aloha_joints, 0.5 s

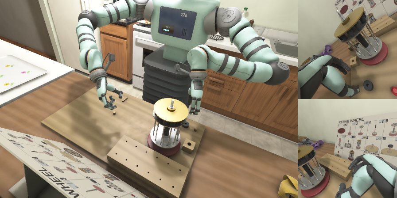R joints 71 43 -77 80 -80 27 -147, 555 -4 150, -26 74 -62, 96 24 -11, 26, tips 13 13 91, 14 66 92, 5 37 62. L joints 43 59 -51 134 82 -134 148, 393 229 124, -1 0 -100, -87 -50 1, 41, tips 13 -12 104, 18 -66 105, 4 -67 105. Torso joints 341. Base. Camera 914 286 541, -71 -34 -62, -48 87 7
[0.745, 1.027, -0.891, 2.342, 1.425, -2.336, 2.590, 0.51, 0.013, -0.012, 0.104, 0.018, -0.066, 0.105, 0.004, -0.067, 0.105, 1.239, 0.755, -1.338, 1.398, -1.398, 0.470, -2.571, 0.32, 0.013, 0.013, 0.091, 0.014, 0.066, 0.092, 0.005, 0.037, 0.062, 0.341, 0.000, 0.000, 0.000]

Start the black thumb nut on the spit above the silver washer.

[0.634, 0.968, -0.881, 2.293, 1.248, -2.269, 2.495, 0.51, 0.013, -0.012, 0.104, 0.018, -0.066, 0.105, 0.004, -0.067, 0.105, 1.240, 0.755, -1.338, 1.398, -1.397, 0.471, -2.571, 0.31, 0.013, 0.012, 0.091, 0.014, 0.066, 0.092, 0.005, 0.037, 0.062, 0.341, 0.000, 0.000, 0.000]
